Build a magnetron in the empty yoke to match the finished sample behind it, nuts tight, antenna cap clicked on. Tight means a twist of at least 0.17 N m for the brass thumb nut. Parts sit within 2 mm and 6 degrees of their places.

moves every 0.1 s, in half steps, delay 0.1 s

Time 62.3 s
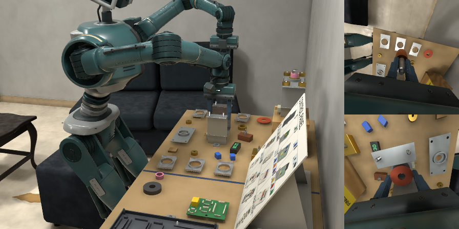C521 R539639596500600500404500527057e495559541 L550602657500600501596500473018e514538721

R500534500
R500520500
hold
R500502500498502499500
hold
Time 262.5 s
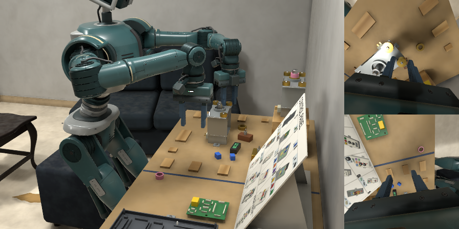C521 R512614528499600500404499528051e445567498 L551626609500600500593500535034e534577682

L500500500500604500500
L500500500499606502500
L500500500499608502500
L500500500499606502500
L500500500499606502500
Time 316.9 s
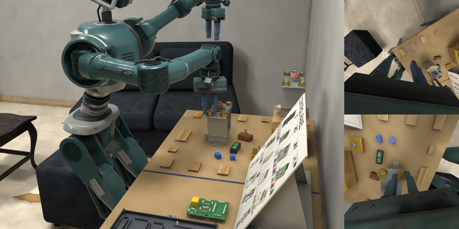C521 R529626584500600500401500513024e485573523 L540575676500600500549500413049e507549738

R500500500500622500500
R500500500502624501500e498494499 Le498500499
R500500500502622501500
R500500500500622500500
R500500500500622500500
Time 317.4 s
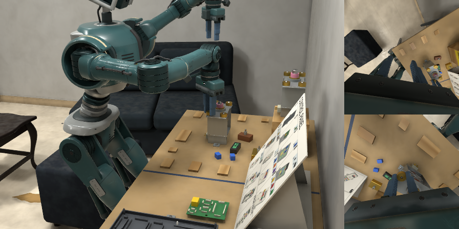C521 R529626583500600500468500595024e485573523 L540575676500600500549500413049e507549738

R500500500502622501500
R500500500502622501500
R500500500502622501500
R500500500502622501500e500496500
R500500500502622501500
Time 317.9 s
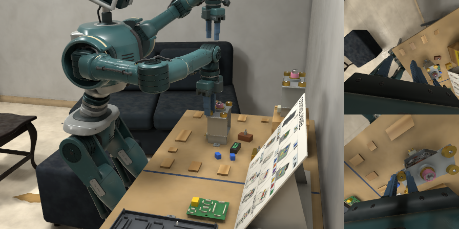C521 R529626583500600499572500570024e485572523 L540575676500600500549500413049e507549738

R500500500502622501500
R500500500502622501500
R500500500500606500510
R500500500500522500500e497494497
R500500500500432500500
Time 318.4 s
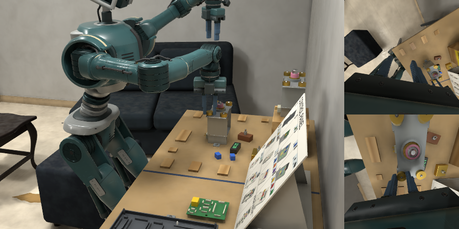C521 R529626583500600499597500478029e485572523 L540575676500600500549500413049e507549738

R500500500500388500500
R500498500501380498500
R500500500501376498500
R500500500498376499500
R500502500498378499500
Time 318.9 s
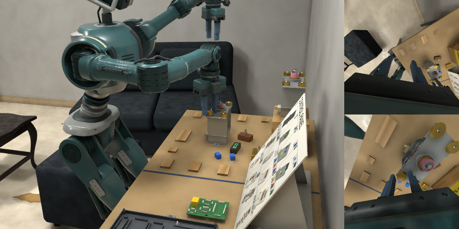C521 R529626583500600500578500563034e485573523 L540575676500600500549500413049e507550737

R500502500500378500500e500496500
R500500500500378500500
R500498500500378500500
R500500500500378500500
R500500500501378498500
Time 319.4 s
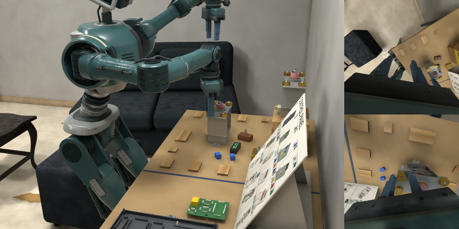C521 R529626583500600500477500597034e485573523 L540575676500600500549500413049e507549738

R500500500499378497500
R500500500498378499500
R500500500498378499500
R500500500500378500500
R500500500500378500500
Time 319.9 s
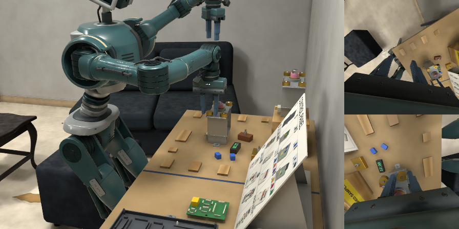C521 R529626583500600500400500510034e485574523 L540575676500600500549500413049e507549738

R500500500500380500500e500498500
R500500500500378500500
R500500500500378500500
R500502500498380499500
R500500500499378497500
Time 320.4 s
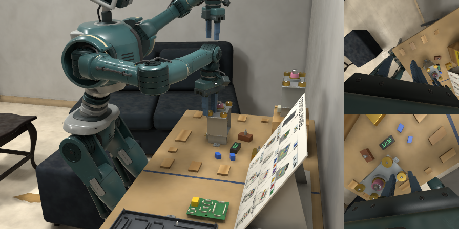C521 R529626583500600500439500421034e485574523 L540575676500600500549500413049e507549738

R500500500500378500500
R500500500500378500500
R500500500500378500500
R500500500498386499500e500494500 Le498500499
R500500500498428499500
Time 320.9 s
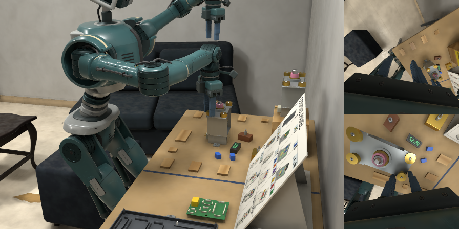C521 R529626583500600500553500415034e485574523 L540575676500600500549500413049e507549738

R500500500500472500500
hold
R500500500
R500500500500508500479
R500500500500550500500
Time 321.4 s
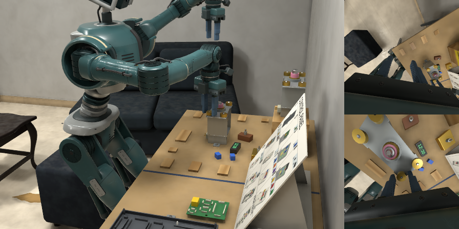C521 R529626583500600500570500429033e485574523 L540575676500600500549500413049e506549738

R500500500500596500500
R500500500500618500500
R500500500500620500500
R500500500502622501500
R500500500502622501500
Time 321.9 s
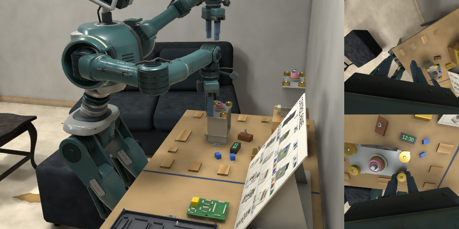C521 R529626583500600500487500401024e485574523 L540575676500600500549500413049e506549738

R500500500502622501500e501492503
R500500500502622501500
R500500500502624501500
R500500500502622501500
R500500500500622500500
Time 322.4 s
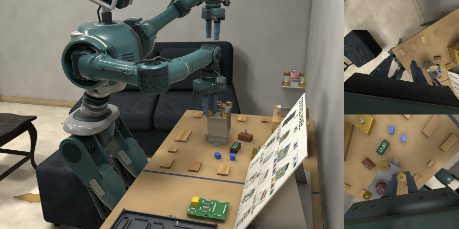C521 R529626584500600500409500458024e485573523 L540575676500600500549500413049e506549738

R500500500500622500500
R500500500500622500500
R500500500500622500500
R500500500502624501500e497492497
R500500500502622501500
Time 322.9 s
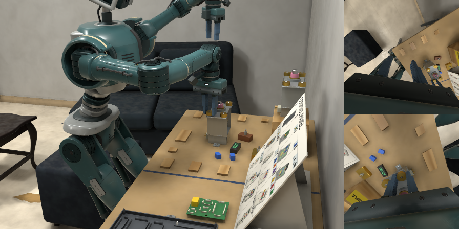C521 R529626584500600500430500572024e485573523 L540575676500600500549500413049e506549738

R498500499502622501500
R498500499502622501500
R498500499502624501500
R500500500502622501500
R500500500502620501500
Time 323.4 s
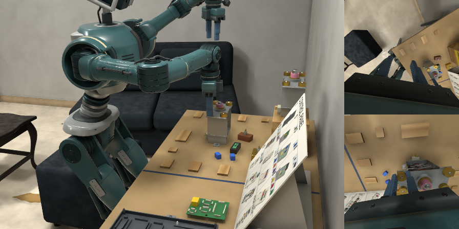C521 R529626583501600499535500594024e485572523 L540575676500600500549500413049e507549737

R500500500502624501500
R500500500502622501500
R500500500502622501500
R500500500502622501500
R500500500502606501510
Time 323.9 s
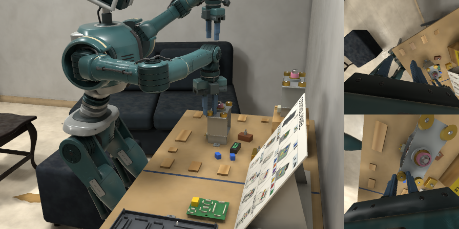C521 R529626583500600499600500510024e485573523 L540575676500600500549500413049e507549737

R500500500503524499509
R500500500501432498500e500496500
R500500500500386500500 Le504502501
R499502502500378500500
R499502502498378499500
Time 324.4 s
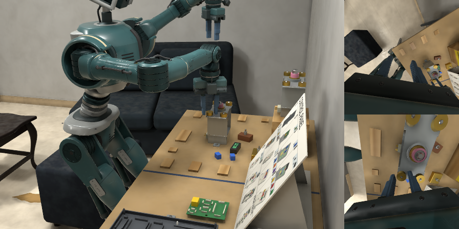C521 R529626583500600500594500534033e485573523 L540575676500600500549500413049e507550738

R500498500498378499500
R500498500500376500500
R500500500500378500500
R501500498501378498500
R500500500501380498500e497496497
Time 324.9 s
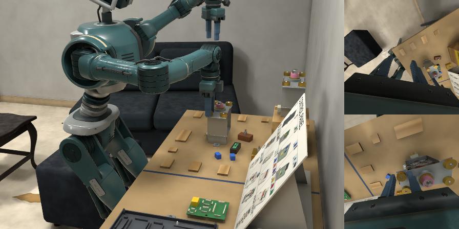C521 R529626584500600500510500599033e485574523 L540575676500600500549500413049e507550738

R500500500498378499500
R500500500498378499500
R500500500500378500500
R498502499500378500500
R500500500500378500500
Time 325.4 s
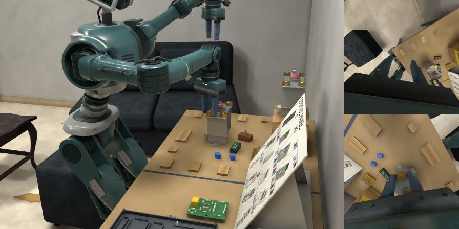C521 R529627583500600500415500552033e485574523 L540575676500600500549500413049e507550737

R500500500500378500500
R500500500500378500500e500496500
R500500500499378497500
R500500500499378497500
R500500500500378500500
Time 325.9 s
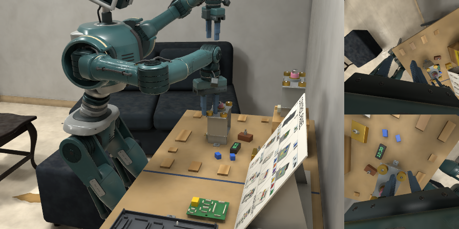C521 R529627584500600500416500446033e485574523 L540575676500600500549500413049e507550738

R500500500500378500500
R500500500500378500500
R500500500498378499500
R500500500498378499500
R500500500498378499500
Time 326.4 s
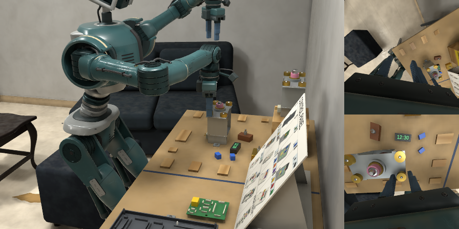C521 R529626583500600500511500401033e485575523 L540575676500600500549500413049e507550738

R500500500500394500479e501494503
R500500500500478500500
R500500500500568500500
R500500500500612500500
R500500500500622500500
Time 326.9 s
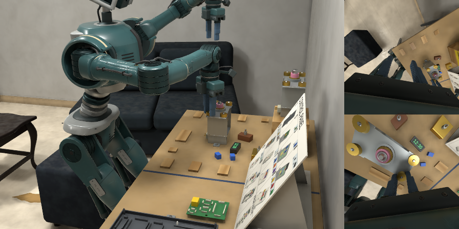C521 R529627583500600500531500405024e485574523 L540575676500600500549500413049e507549738

R500500500502622501500
R500500500502622501500
R500500500502624501500
R500500500502624501500e497494497
R500500500502620501500
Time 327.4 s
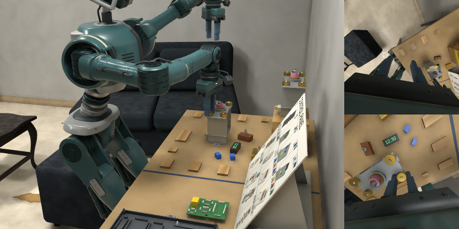C521 R529627584500600500428500431024e485574523 L540575676500600500549500413049e507549738

R500500500502622501500
R500500500500622500500
R500500500500622500500
R500500500500620500500
R500500500500620500500
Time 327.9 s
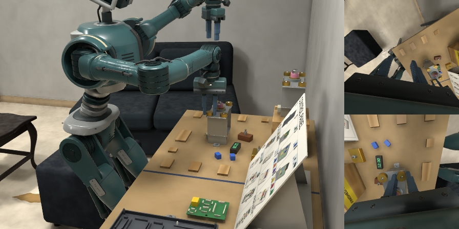C521 R529627584500600500403500525024e485574523 L540575676500600500549500413049e507549738

R500500500502622501500e497492497
R500500500502622501500
R500500500502622501500
R500500500502622501500
R500500500502622501500
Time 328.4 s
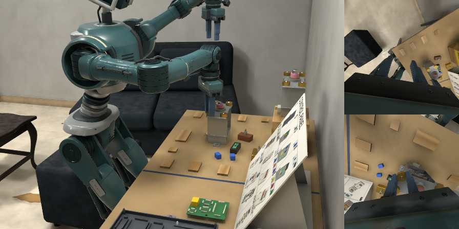C521 R529627583500600500480500598024e485573523 L540575676500600500549500413049e507550737

R500500500502622501500
R500500500502622501500
R500500500502624501500
R500500500502622501500
R500500500502622501500
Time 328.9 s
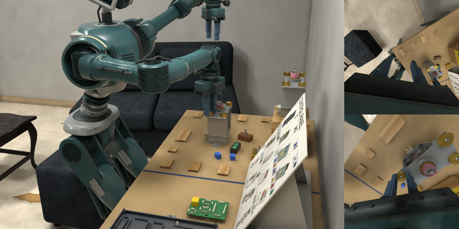C521 R529627583500600499586500552024e485573523 L540575676500600500549500413049e507550737

R500500500502622501500e500494500
R500500500502614501500
R500500500500572500500
R500500500500528500500
hold
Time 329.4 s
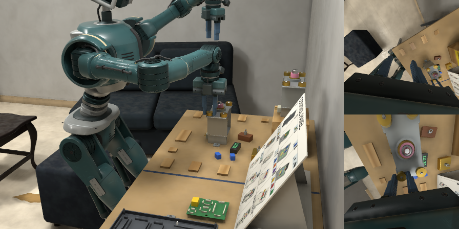C521 R529627583500600500594500467024e485572523 L540575676500600500549500413049e507549738

hold
R500500500500452500510
R500500500500406500509
R500500500500388500500
R500500500501388498500
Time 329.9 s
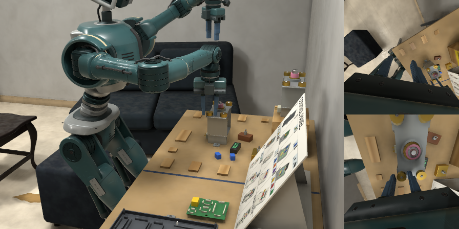C521 R529627583499600500600501509033e485573523 L540575676500600500549500413049e507549738

R500500500501388498500
R500500500498388499500
R500502500498388499500
R500502500500386500500
R500500500500386500500
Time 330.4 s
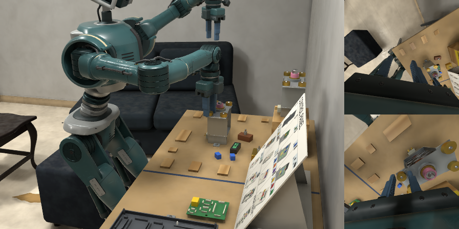C521 R529627583500600500552500585033e485573523 L540575676500600500549500413049e507549738

R500500500500386500500e500494500 Le498500499
R500500500501386498500
R500500500501386498500
R500498500498386499500
R500500500498388499500
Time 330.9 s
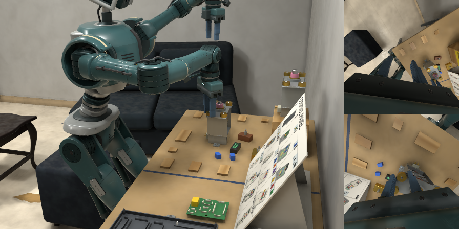C521 R529627583500600500443500582033e485573523 L540575676500600500549500413049e507549738

R500500500500386500500
R500500500500386500500
R500500500500388500500
R500500500500388500500
R500500500500386500500
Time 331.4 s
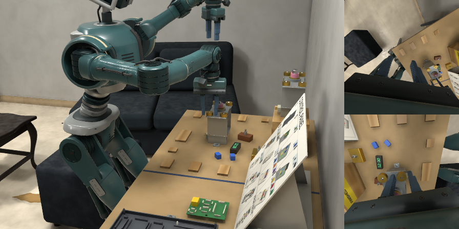C521 R529627583500600500400500503033e485574523 L540575676500600500549500413049e507549738

R500500500501386498500e501494503
R500500500501388498500
R500500500498386499500
R500502500498386499500
R500500500500388500500
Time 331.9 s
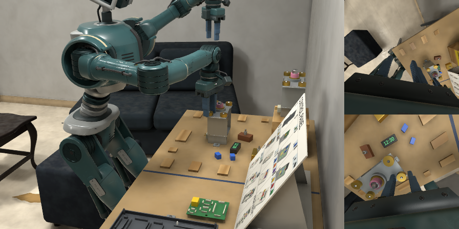C521 R529627583500600500447500415033e485574523 L540575676500600500549500413049e507549738

R500500500500386500500
R500500500498386499500
R500500500498388499500
R500500500500402500479
R500500500500482500500
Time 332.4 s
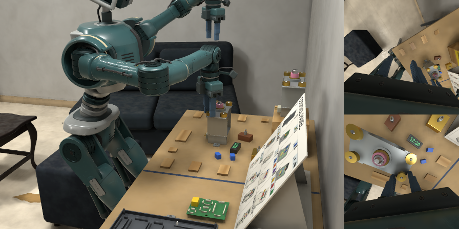C521 R529627583500600500547500411033e485574523 L540575676500600500549500413049e507549738

R500500500500570500500
R500500500500614500500e500494500
R500500500500622500500 Le503504499
R500500500502622501500
R500500500502622501500
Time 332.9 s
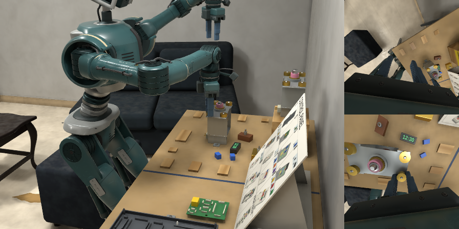C521 R529627583500600500499500400024e485574523 L540575676500600500549500413049e507549738

R500500500502622501500e498496499
R500500500502622501500
R500500500502622501500
R500500500500622500500
R500500500500624500500
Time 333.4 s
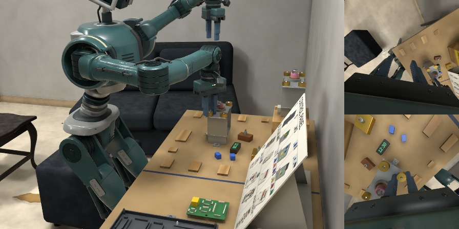C521 R529627584500600500405500468024e485574523 L540575676500600500549500413049e507550737

R500500500500622500500
R500500500500622500500e500496500
R500500500502622501500
R500500500502622501500
R500500500502622501500
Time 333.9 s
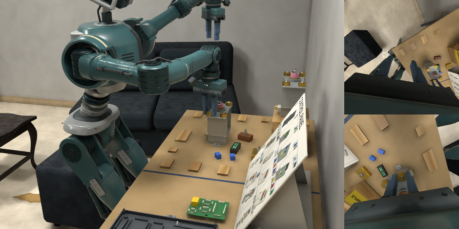C521 R529627583500600500430500572024e485574523 L540575676500600500549500413049e507549738

R500500500502622501500e501494503
R500500500502622501500
R500500500502622501500
R500500500502622501500
R500500500502622501500
